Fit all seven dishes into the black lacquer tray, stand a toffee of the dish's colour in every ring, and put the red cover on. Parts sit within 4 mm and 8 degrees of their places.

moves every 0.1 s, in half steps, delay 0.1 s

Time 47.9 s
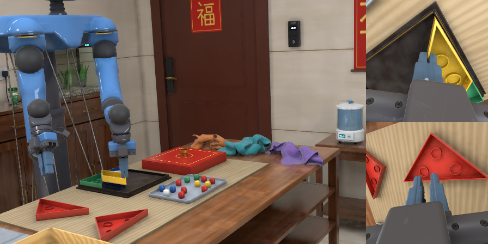C510 R382603638516588455422539549013e351600724 L439621679500600499402500482003e422568758

hold
L500506500
L500514500502500502500
L500516500
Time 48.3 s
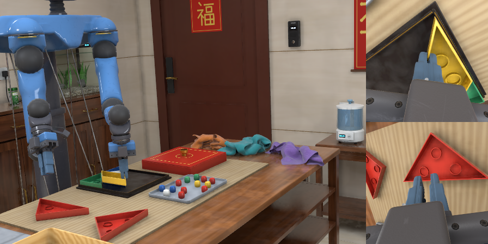C510 R381603638516588455422539549013e351600724 L439622679500600499402500482003e422569758

L500516502500500500500
L500514504
L498512506
L498510504
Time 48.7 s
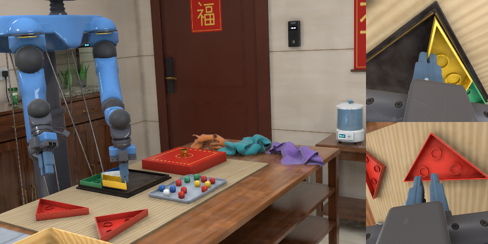C510 R382603638516588455422539549013e351600724 L439626680500600500402500482003e422569758

L500510502
L500510500
L500510500
L498508500
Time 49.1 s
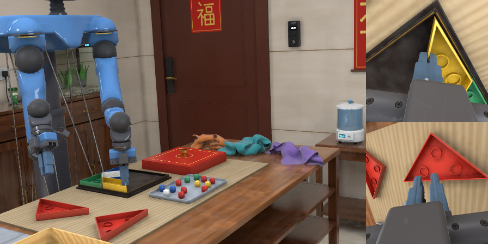C510 R382603638516588455422539549013e351600724 L439628680500600500402500482003e422569758

L498506500
L498504500
L500502500500500500511
hold
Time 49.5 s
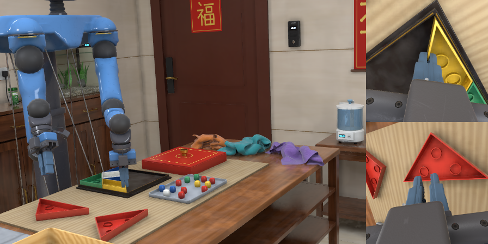C510 R382603638516588455422539549013e351600724 L439630680500600500402500482003e422569758

hold
hold
hold
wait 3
R508502496502504500509 L500488502
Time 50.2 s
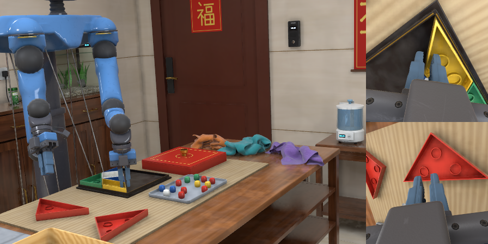C510 R382603638516588455422539549013e351600724 L439630680500600500402500482014e422569758

R520508490506508500500 L500472502
R538514479514512498500 L502450506
R556520469520516498500 L506434514500498500500
R571526461524522498500 L517442534498492500500
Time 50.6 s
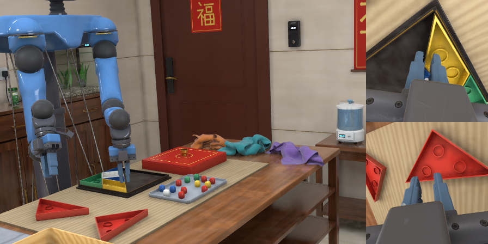C510 R386605636514590459426537556022e353599719 L439624681500600500402500482014e422570759

R581530457528526496500 L527460556494484500500
R587530455528526494500 L537478579490478498500
R587528457528526492500 L545490591488474496500
R587528457528526490500 L547494597486472494500
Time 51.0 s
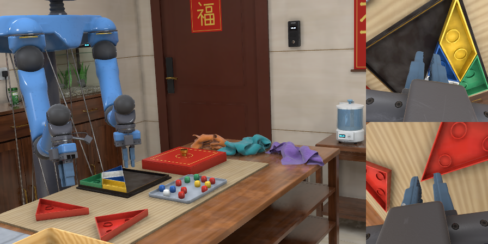C510 R403611626510597476438525575022e364593703 L444614692501600495404500472014e423579769

R587528455526526490500 L547494597486474494500
R587528453524526488500 L547494595488474494500
R585528455524526486500 L547496591488474494500
R579524459522524486500 L547496593488474494500
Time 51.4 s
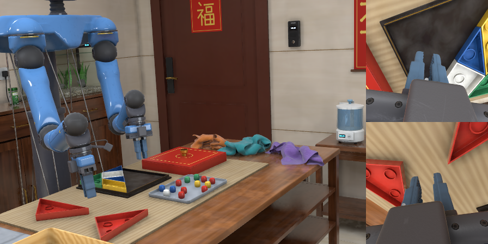C510 R422618616513599494456511589022e375580687 L455612712508598484412500453014e423591787

R569520463518520486500 L547494597490474494500
R548512473512514488500 L546494599494474494500
R528506484506510492500 L548494601496474494500
R514502492 L548494601496472494500
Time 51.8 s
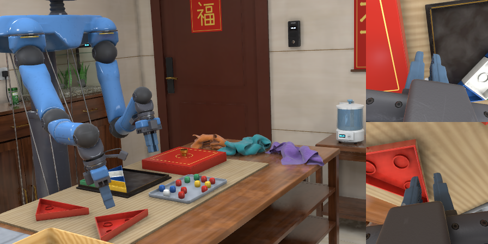C510 R437623609522597506470500595022e383563674 L465611733516596479422499437014e421597803

R504500496 L546494601496472494500
L546494599498474494500
L548494599498474494500
L548494601500472494500
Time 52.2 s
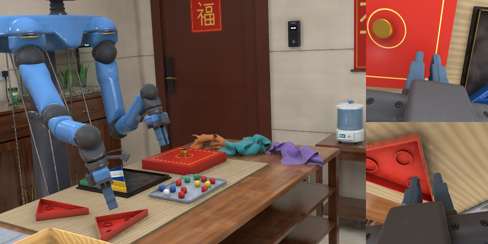C510 R439623608523597507473500596022e384561672 L475609754524595479436499423014e418600815

L546494601500472496500
L546494601500474496500
L548494601502474496500
L546494603502474498500
